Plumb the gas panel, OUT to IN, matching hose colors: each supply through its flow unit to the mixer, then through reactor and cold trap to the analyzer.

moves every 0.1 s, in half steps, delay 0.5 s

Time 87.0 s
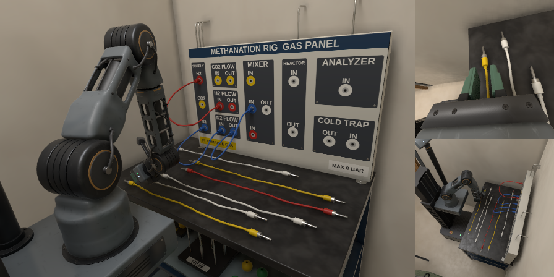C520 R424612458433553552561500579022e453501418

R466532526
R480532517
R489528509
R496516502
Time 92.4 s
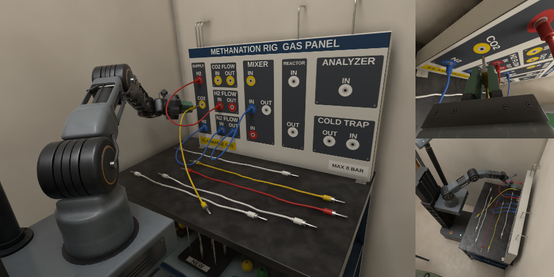C520 R474570531591517536526406479014e431524436

R517500520
R517498523
R520500528
R522500530
R522500530
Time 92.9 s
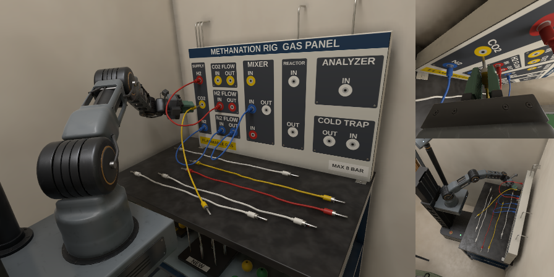C520 R476570533592517536526406479014e432527438

R520500526
R515500519
hold
hold
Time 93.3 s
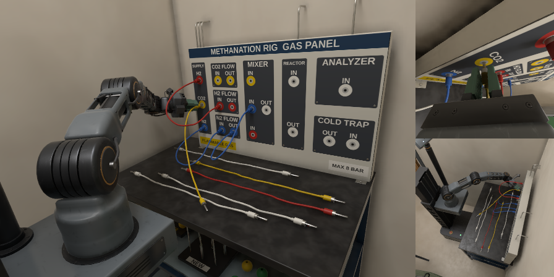C520 R480570538592518536526406479014e434534440

hold
hold
R506502508
R500502500
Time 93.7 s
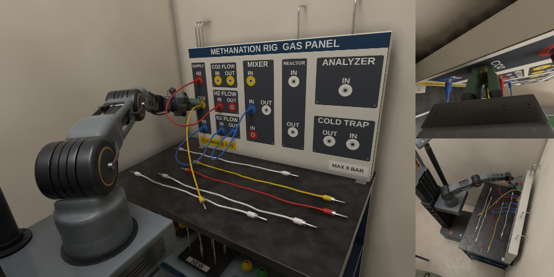C520 R482570541592518534526406479014e435543442

R498500499
R498500499
hold
hold
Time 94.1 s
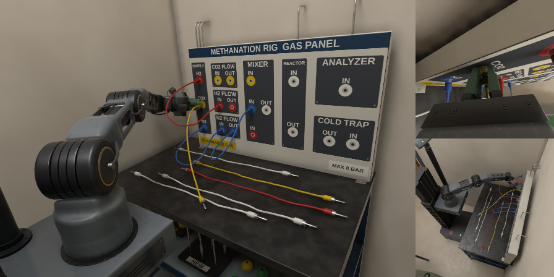C520 R482570541592518534526406479014e435543442

R500500500500500500510
R500500500500500500508
hold
R498500499
R488498495
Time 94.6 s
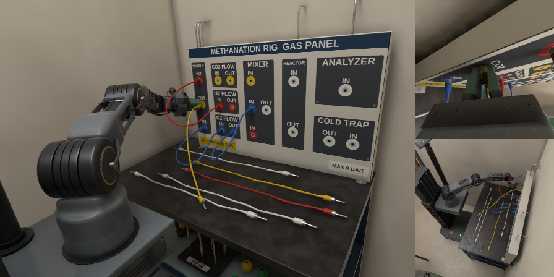C520 R482570541592517536526406479014e435538441

R471496491499498502500
R453506480498496506500
R442526466495492514500
R437546453496486523500
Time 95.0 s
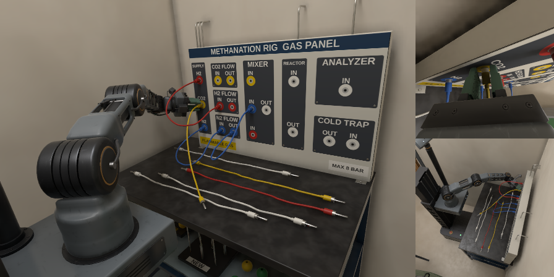C520 R482570541592517536526406479024e435539441

R440560445498484530500
R443568437499488534500
R447570433501492535500
R447568430501496535500
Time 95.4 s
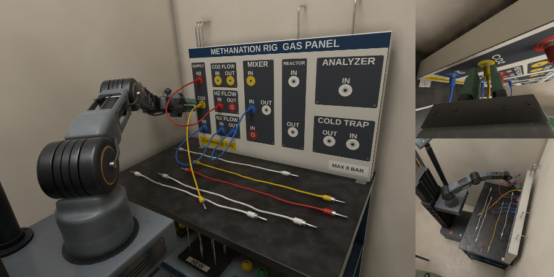C520 R476571538591519537528406480022e432533439

R450566427501502538500
R453562427502508537500
R454556425504512535500
R460548428506518532500
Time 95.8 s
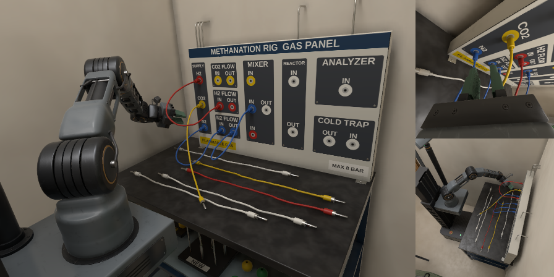C520 R462583526580538546549414486022e428517433

R466540433508524528500
R472534438507528522500
R481524446510530516500
R488514455511532512500
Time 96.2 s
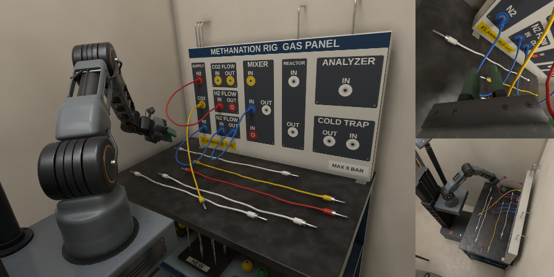C520 R451597510568557547570431484022e425508427

R495506461510534506500
R498500466511536502500
R499496470511536499500
R502494473510534498500
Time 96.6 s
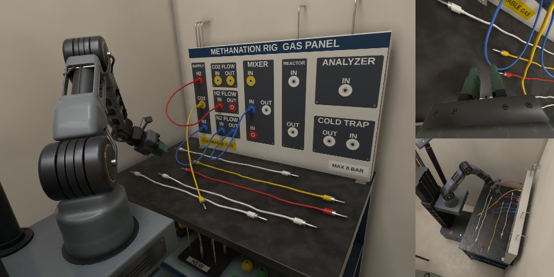C520 R443606495562568540579448467022e422505424

R504492474511534496500
R504490474511534494500
R503490476511534494500
R503488476511534494500
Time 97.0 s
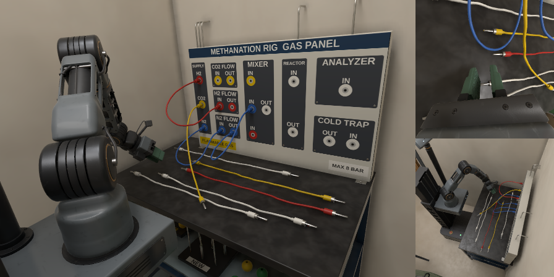C520 R441608486567569529570456444022e420504423

R504488474511536494500
R503488476508536494500
R501488474508534494500
R501488472509534492500
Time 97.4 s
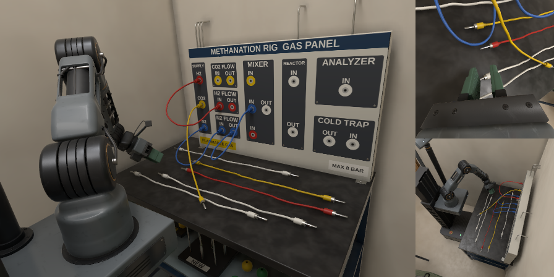C520 R442606480575565516551460424022e418505423

R499490470510536495500
R499492470508536497500
R501494469508534497500
R502498467510534498500
